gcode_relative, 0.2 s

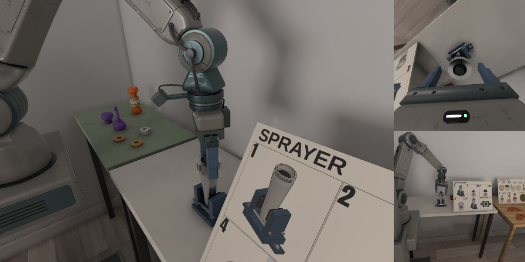R 418 -311 149, 0 0 -100, 45 89 0, 90. Base. Camera 176 -656 411, 48 77 -42, 83 -56 -6

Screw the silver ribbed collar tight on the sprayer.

G91 G1 X-0.4 Y0.1 Z15.1
